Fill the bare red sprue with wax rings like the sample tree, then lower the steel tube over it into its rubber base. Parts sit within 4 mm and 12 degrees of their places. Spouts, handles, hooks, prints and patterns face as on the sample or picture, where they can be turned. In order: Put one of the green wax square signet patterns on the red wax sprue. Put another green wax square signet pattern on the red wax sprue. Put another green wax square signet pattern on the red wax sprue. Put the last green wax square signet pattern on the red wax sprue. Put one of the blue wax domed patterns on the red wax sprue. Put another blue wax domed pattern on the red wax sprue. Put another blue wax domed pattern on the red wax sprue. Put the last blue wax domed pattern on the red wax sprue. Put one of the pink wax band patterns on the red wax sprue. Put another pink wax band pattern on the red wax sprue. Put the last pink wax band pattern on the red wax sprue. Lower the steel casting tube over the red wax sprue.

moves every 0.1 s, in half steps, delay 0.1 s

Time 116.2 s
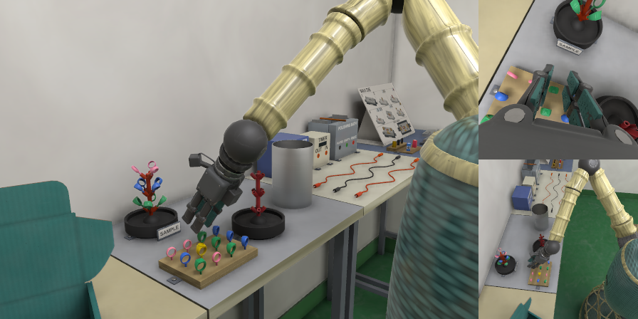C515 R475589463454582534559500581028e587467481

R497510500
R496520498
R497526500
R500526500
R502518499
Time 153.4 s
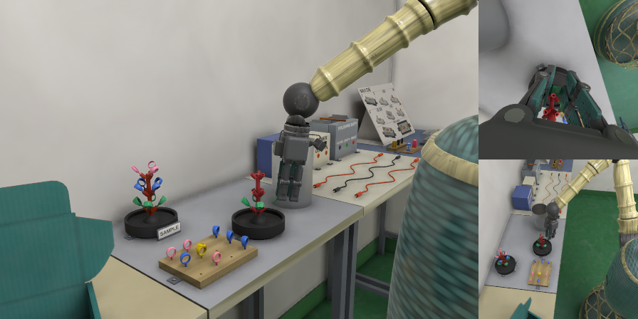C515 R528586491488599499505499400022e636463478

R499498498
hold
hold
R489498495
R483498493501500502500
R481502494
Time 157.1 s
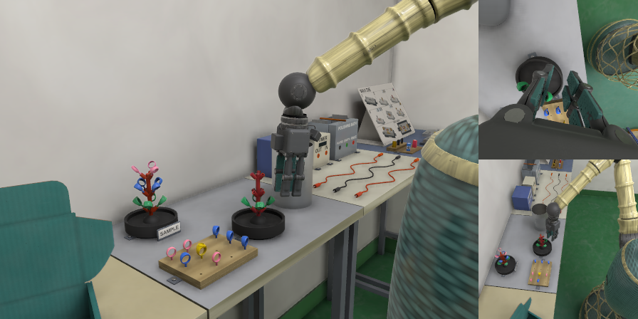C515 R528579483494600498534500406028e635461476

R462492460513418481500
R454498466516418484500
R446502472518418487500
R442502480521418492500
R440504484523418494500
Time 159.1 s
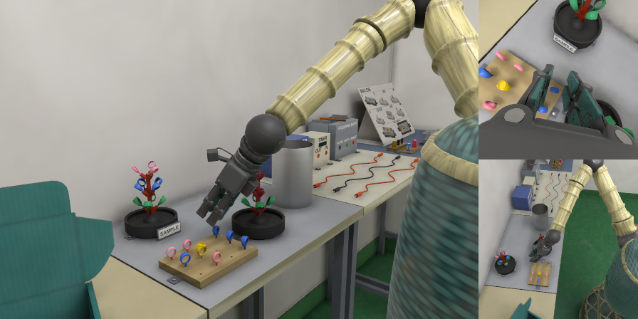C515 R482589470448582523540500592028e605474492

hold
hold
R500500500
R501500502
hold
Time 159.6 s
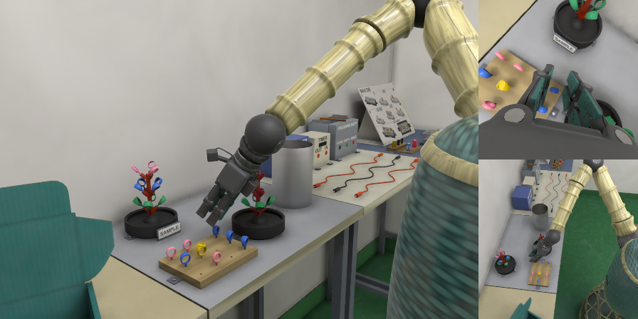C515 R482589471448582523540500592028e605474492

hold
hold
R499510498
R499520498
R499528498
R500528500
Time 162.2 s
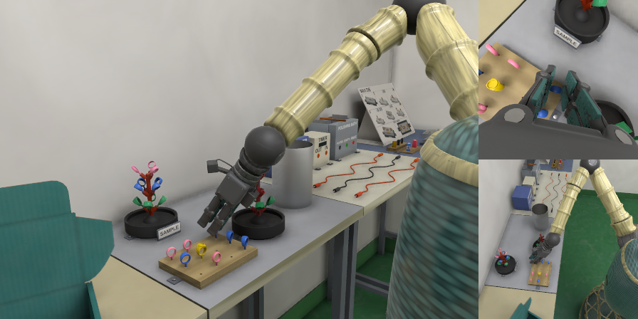C515 R482594471448582523540500592022e602477495

R504442512496504491500e528466473
R506440525492510481500e532494497
R509448537486514473500e529532531
R511452551481518467500e519546541
R518456561475520461500
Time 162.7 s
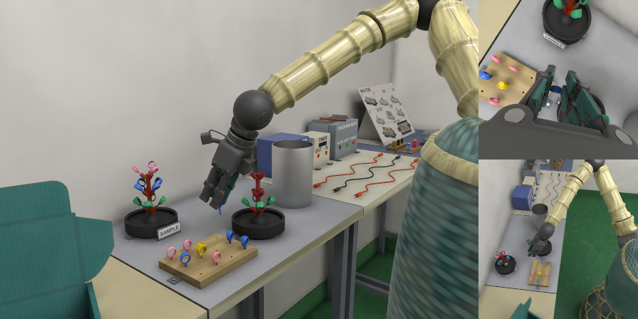C515 R484580477464591520548500588022e609475494

R522458565471522459500
R525464570471522459500
R530476574472520464500
R535492573475518468500
R535506556481514477500
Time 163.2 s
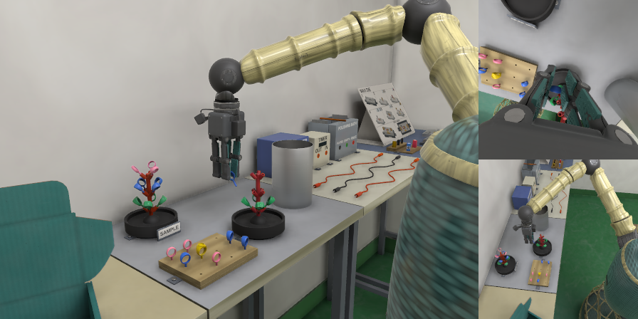C515 R491571496499600497564502577022e608483499

R528522526490508485500
R518524505
R506514498
hold
hold
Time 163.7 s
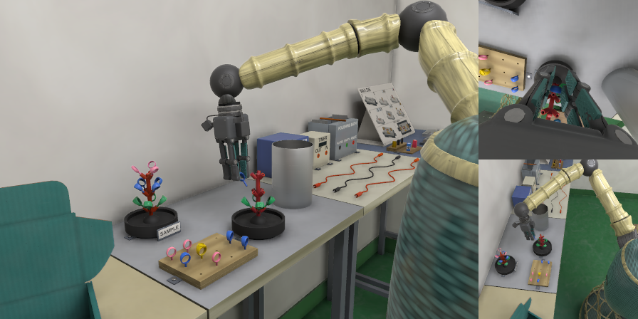C515 R496574501508599490568502573022e608487502

hold
R507496495
R514496492
R516496491501500502500
R511500492
R508504494
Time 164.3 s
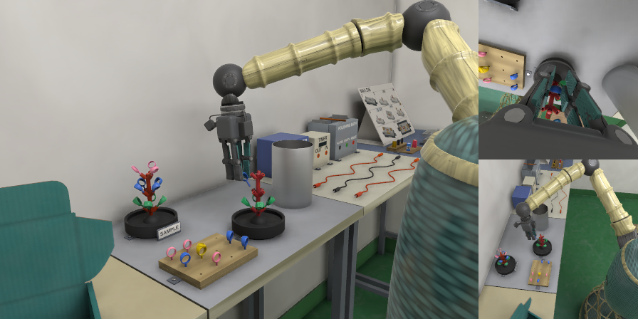C515 R499574500508599491568502573022e610487502

R505506494
R505508494
R507510493
R507510493
R507510493
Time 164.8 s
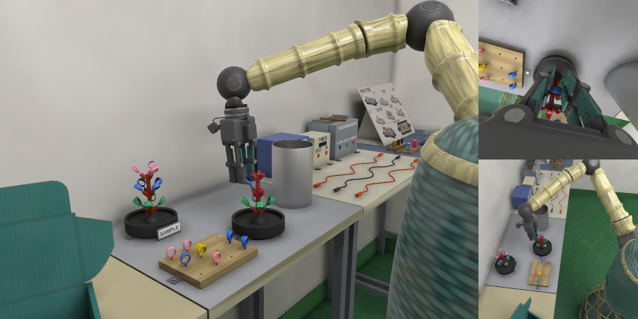C515 R500576498507599491568502573022e612487502

hold
hold
hold
R502502499500500500506
hold
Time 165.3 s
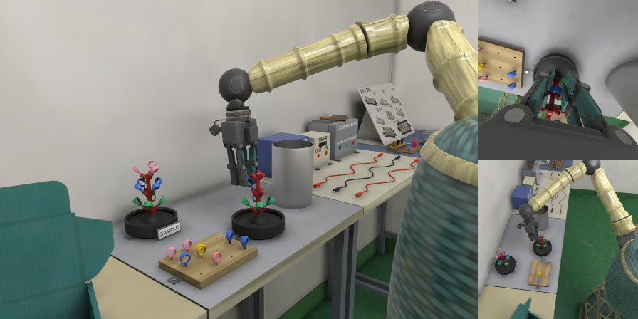C515 R501577498507599491568502573022e613487503

hold
hold
R497494500
R493484505
R479472505501500502500
R464462501503498505500
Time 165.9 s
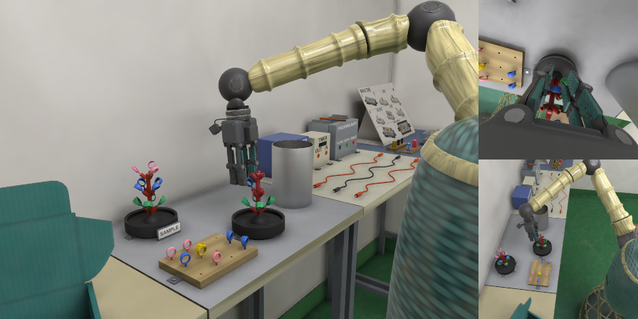C515 R501576498507599491568502573028e613487502

R453470479511492512500
R451494449522484524500
R458514427529478534500
R470524416529476538500
R486530414529478541500
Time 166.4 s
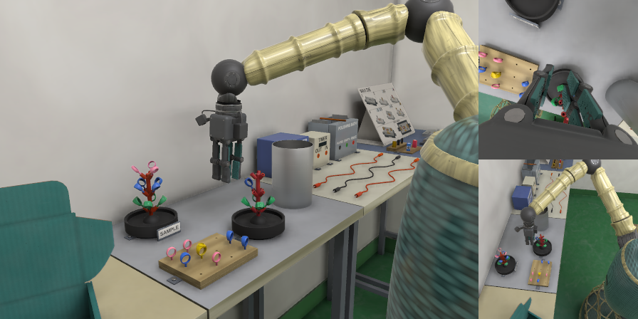C515 R489572490491599505559501580028e609481498

R498536413527478542500e528482485
R509540415522478538500
R516548422517480535500
R517548441511484526500
R512544465505490514500
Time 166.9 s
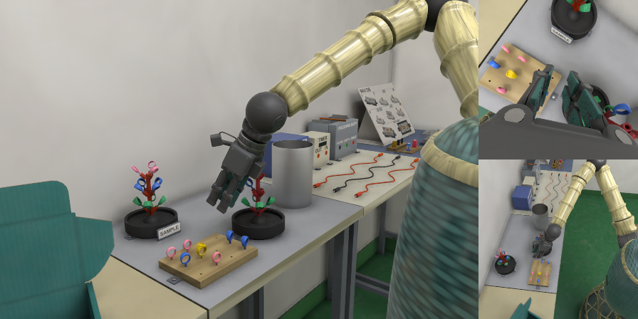C515 R489582468455586522542499591028e614476494

R507532485499496506500
hold
R500502497500500500500
hold
hold
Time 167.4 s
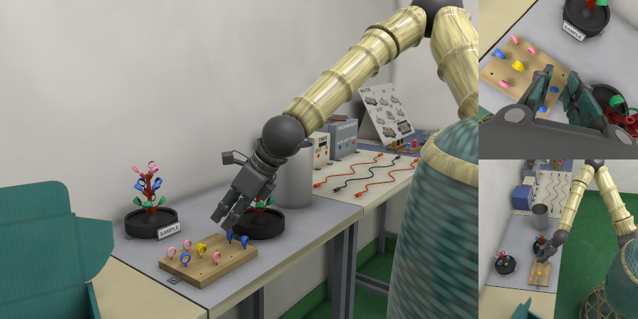C515 R491589463448582522538500592028e613479496

R500510503
R500520503
R498528501
R499528498
R500520497
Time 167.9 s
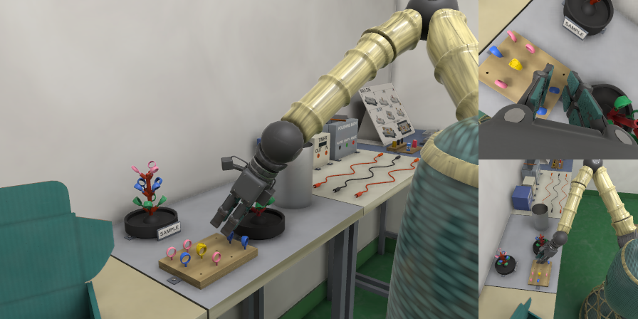C515 R490593463448583522538500592028e610481498

R502514499
hold
hold
hold
R499500498500500500492
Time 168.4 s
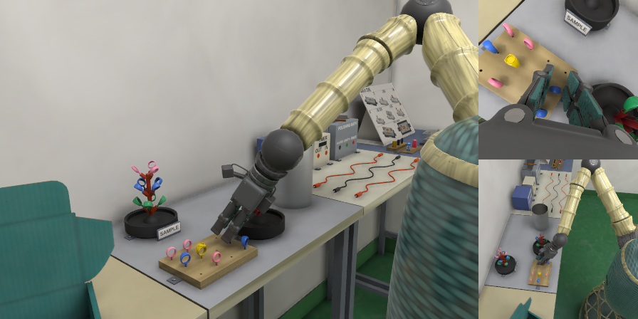C515 R490596463448582522538500592028e609483499

hold
hold
hold
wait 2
R500486500
R500470500500498500500
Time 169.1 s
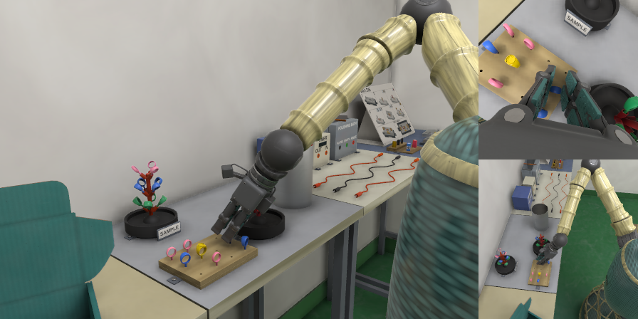C515 R490596463448583522538500592022e609483499

R500450500497486492500e532472480
R498442501496474483500e537470476
R495448503496466481500e531494495
R496464505495462479500e522526521
R497474507494460477500e510536527
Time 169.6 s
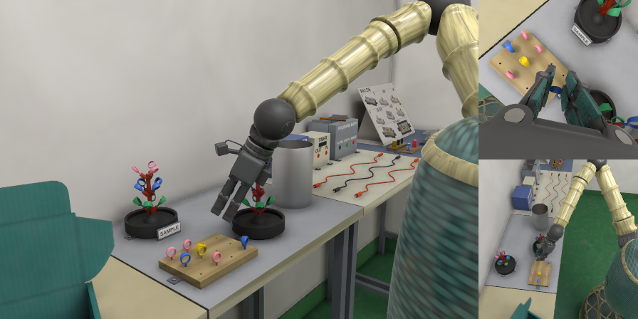C515 R490583464455589510519499598022e616478496

R500474507497456475500e498536526
R504470509501448470500
R506468513505442465500
R511470519511436463500
R513472522515432462500
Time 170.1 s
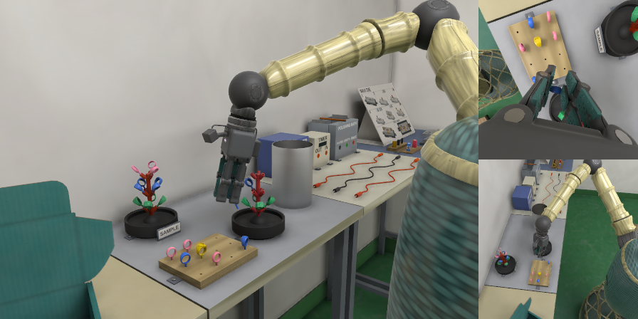C515 R492575467481598495471500596022e615486502

R521478527521432463500
R525490532523436467500
R524510530518456477500
R519522523511478488500
R512518514504490495500
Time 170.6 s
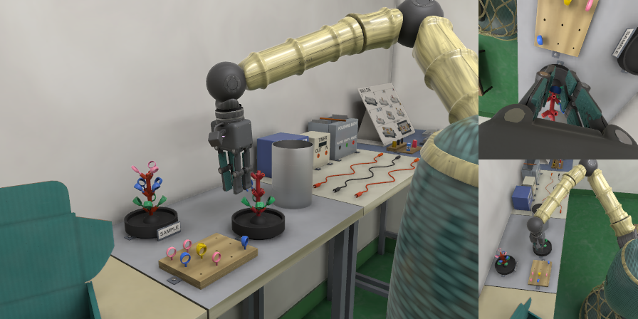C515 R497573474509599508428501569022e605485500

hold
R500500500503500500500
hold
hold
R505498507
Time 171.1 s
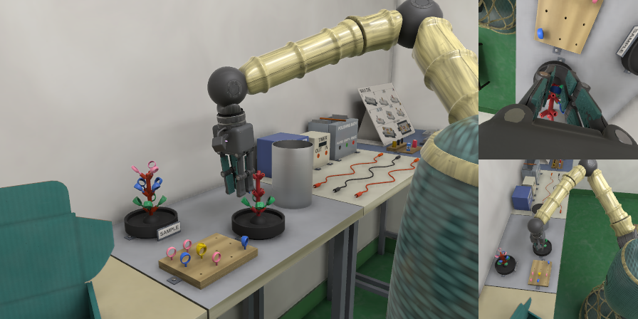C515 R498575476509599510426501567022e604485501

R508496514
R509498516
R508500514
R506504508
R505506507
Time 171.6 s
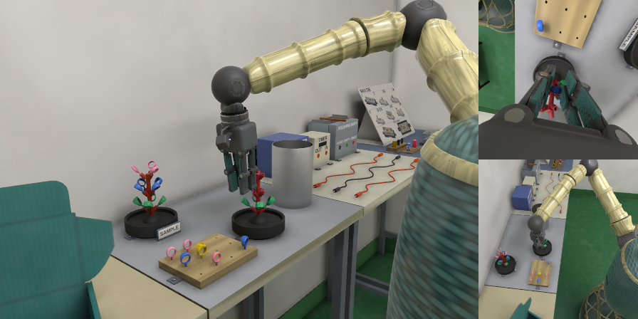C515 R500574479509599509426501567022e607486502

R505510507
R507512507
R507510507
R507510507
hold
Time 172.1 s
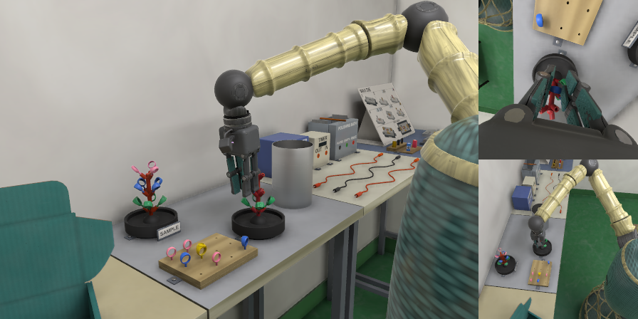C515 R502577481509599510426500567022e609487503

hold
hold
R500502500500500500506
hold
hold
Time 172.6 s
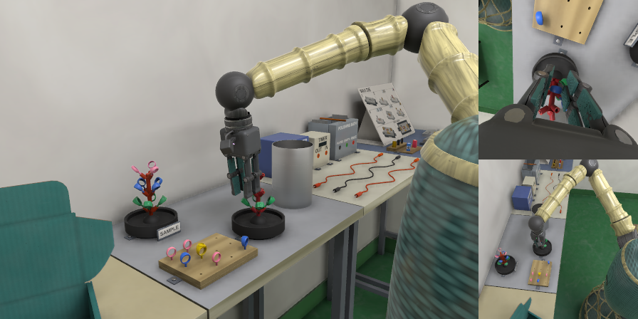C515 R502578481509599509426500567028e609488503

hold
R498496497
R489484488
R479472478
R481474477
R486482483
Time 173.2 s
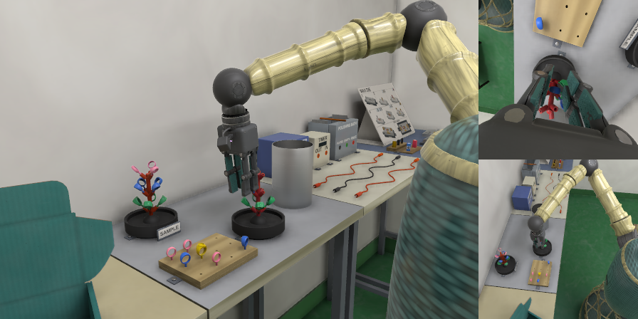C515 R500575479509599509426500567028e607486502

R494492492
hold
hold
R499500498500500500472
hold
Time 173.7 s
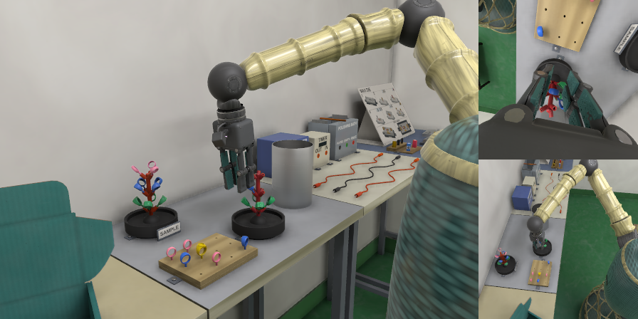C515 R498572477509599510426500567028e605485501

hold
hold
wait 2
R501502502
R506508505
R507512507
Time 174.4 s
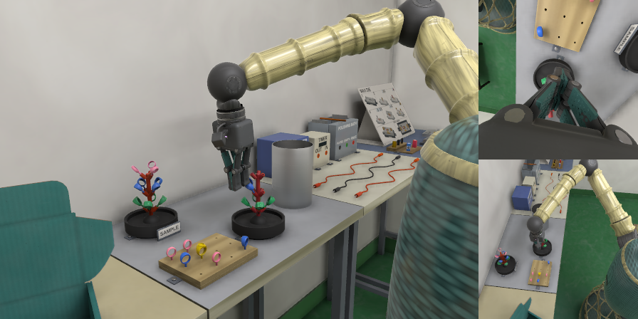C515 R498572477509599510426500567000e605485501

R506512508
R505512507
hold
hold
hold
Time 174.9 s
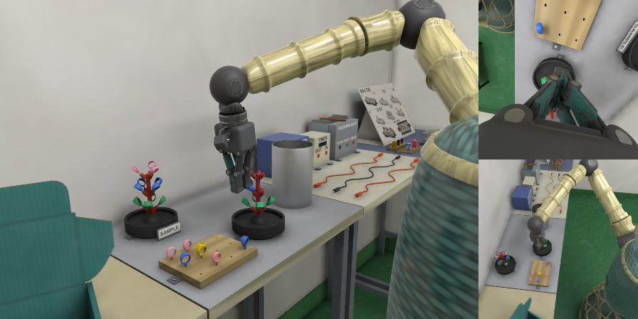C515 R499574478509599510426500567000e606486501

R498492497499502498522
R492480489498504501500
R485476472493520510500
R483478455484542519500
R490496455480556527500
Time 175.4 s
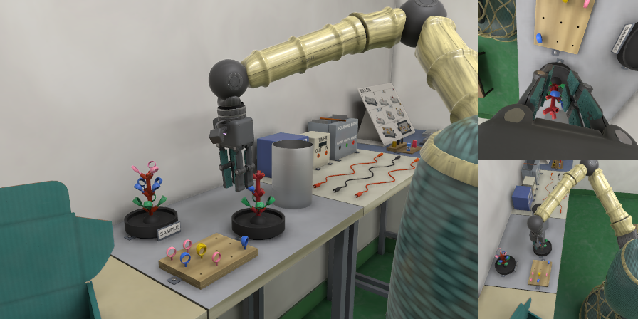C515 R497570474505600505434500575028e606484500

R496514459480566534500
R502524462483570539500
R505526462489568540500
R506524467494560536500
R506524471497554531500
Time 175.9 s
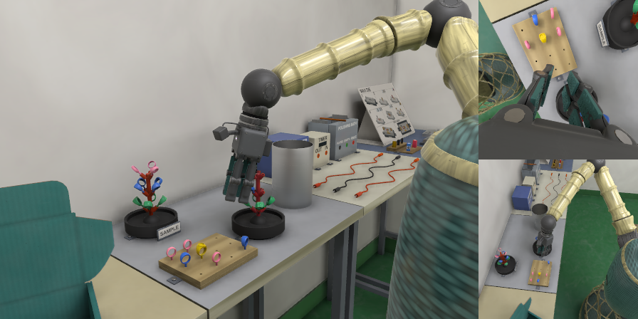C515 R497575463472596498489499599028e621485501

R507526475501548529500e510446456
R507528478504542527500e493438449
R508528480506538523500e481462469
R506530481504536519500e473504507
R505534487503526515500e473536534
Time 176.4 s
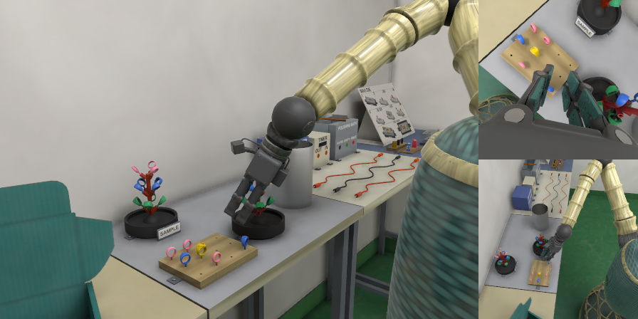C515 R498583457451586516530499595028e622474491

R503536493501516509500e471538532
R501524494501508504500e480520517
Re491506504
hold
R500500500
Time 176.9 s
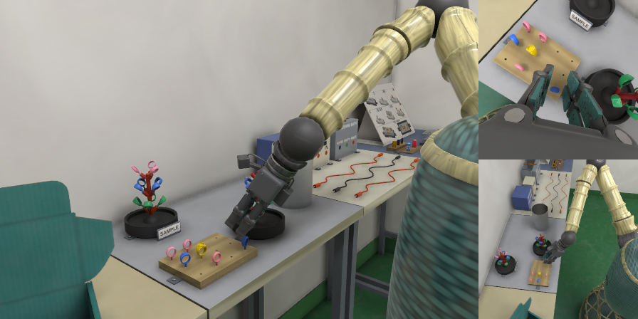C515 R499588455448582523540500592028e616480497

hold
hold
R498510501
R498522504
R498528504
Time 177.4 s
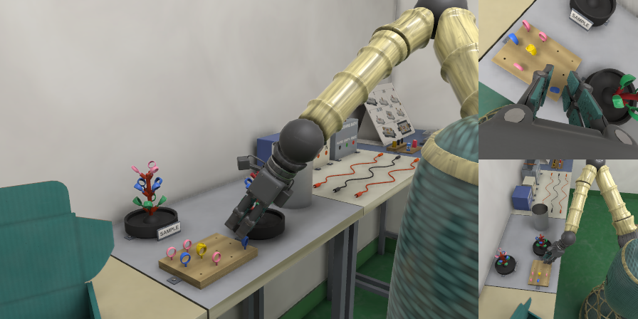C515 R499590456448582522540500592028e616480498

R500526500
R502520499
R500514500
hold
hold
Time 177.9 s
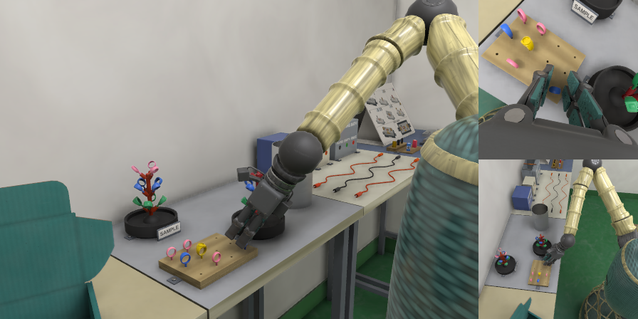C515 R498596456448582522540500592028e612484500

R500498497502500499492
hold
hold
R500500500
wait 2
R499486498
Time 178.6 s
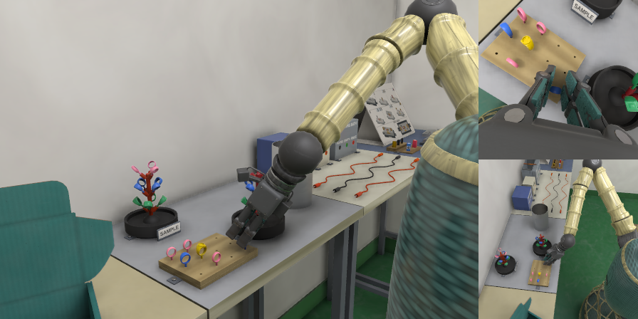C515 R499596456448582523540499592022e612483500

R500468500500502500500
R507442507498510497500
R516424516495520493500
R521422527492540489500
R527428535489558481500
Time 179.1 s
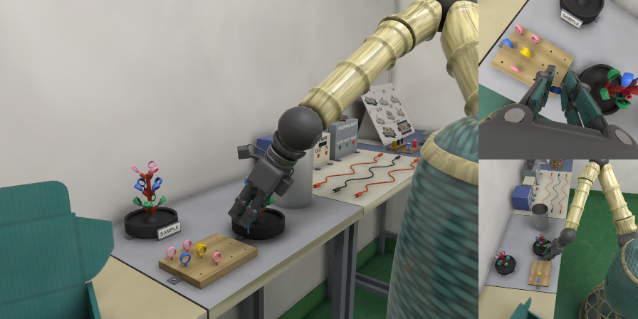C515 R501582459454585526550500587022e619476494

R530434542484568477500
R532440546481572479500
R534448552476572483500e514490485
R536456558475572486500e519500496
R537464562475572488500e524506503
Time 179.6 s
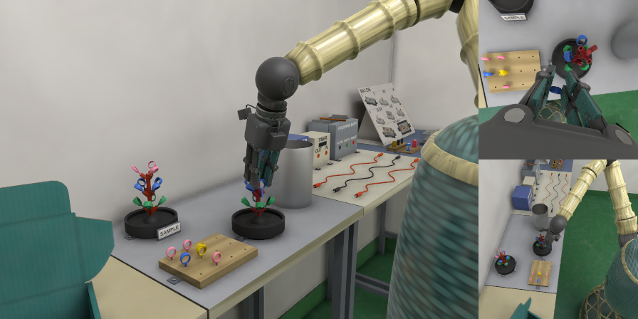C515 R510566471488595527592500540022e624467485

R536468565474572491500
R537478569472572495500
R535490573473572500500
R530506574473570504500
R525518570476568507500
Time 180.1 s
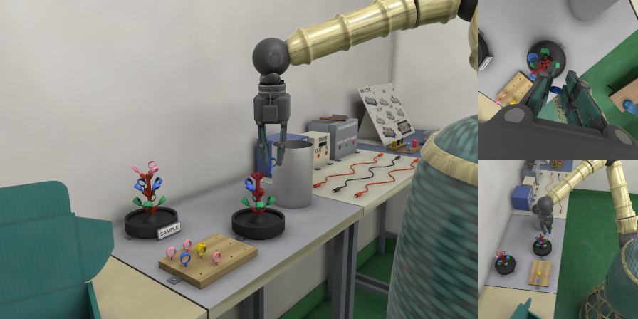C515 R520561490502600503597499474022e634472488

R516538567480560509500
R507554559484548509500
R497556534491530504500
R491544511497514502500e492518516
R492522499e494510509
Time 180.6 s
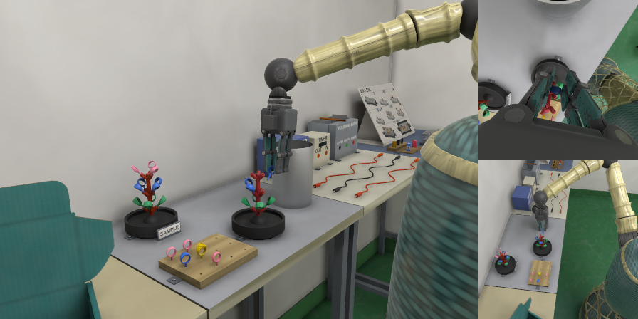C515 R522573504494599488576497436022e640481495

R498506497
hold
hold
hold
hold
R497498492
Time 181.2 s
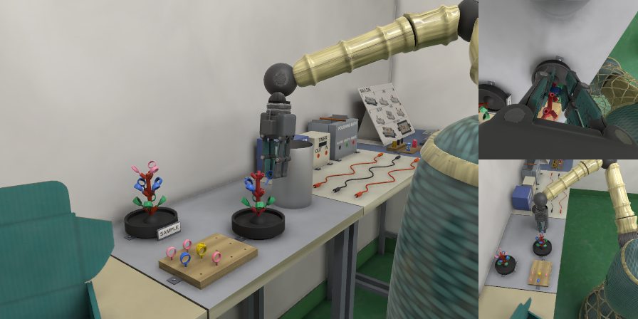C515 R522574504493599488576497435022e640483496

R491498487
R488498484
R491502487
R493506490
R494508492
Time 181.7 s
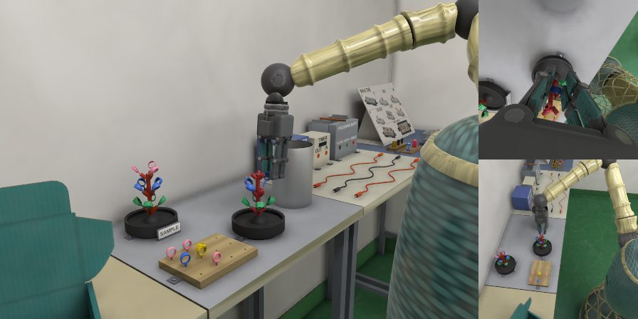C515 R520575501493599489576498435022e638481495

R494508492
R494508492
R494510492
R494510492
R495508493
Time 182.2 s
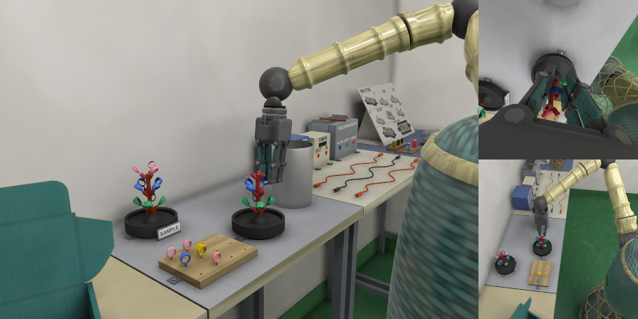C515 R518577499493599488576498435022e636481495

hold
hold
hold
R499500498
hold
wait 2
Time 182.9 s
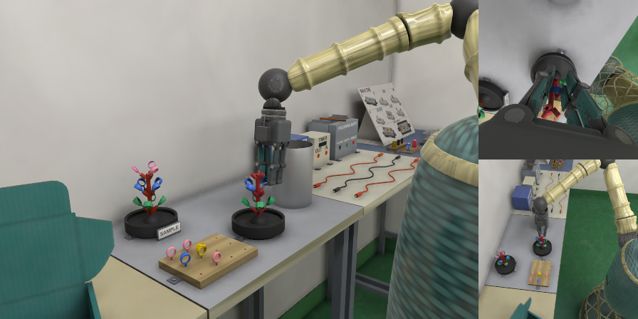C515 R518577498493599488576498435022e635481495

hold
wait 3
R499500498500500500506
hold
hold
hold
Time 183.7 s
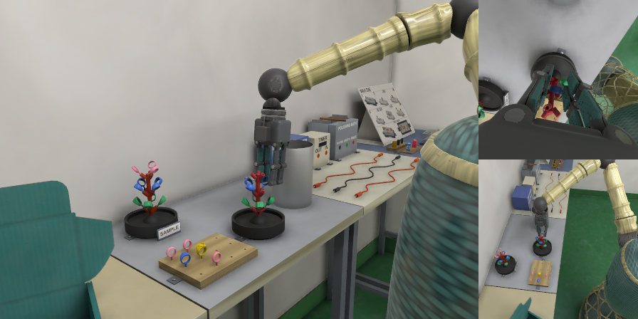C515 R518577498493599488576498435028e635481495

R502496503
R511486512
R515476518
R514478517
R511484512
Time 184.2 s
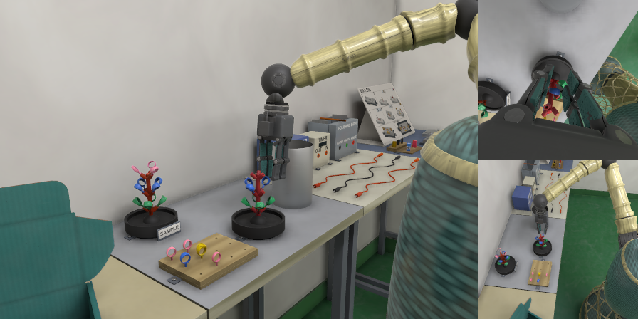C515 R520574501493599488576498435028e638481495

hold
hold
R499500498502500499472
hold
hold
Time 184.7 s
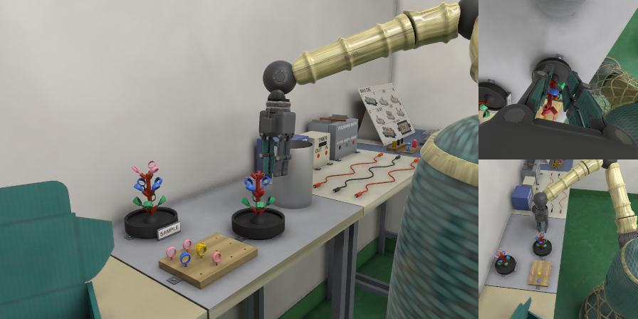C515 R521573502494599489576498435027e639481495

hold
hold
R498502497
R494506495
R494510495
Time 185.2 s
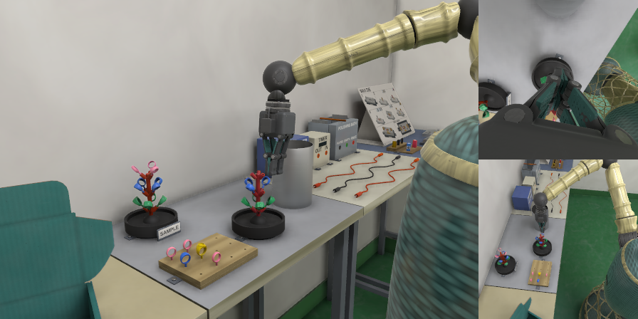C515 R521573502494599489576498435000e639481495

R495510493
R498508494
R498506497
hold
hold
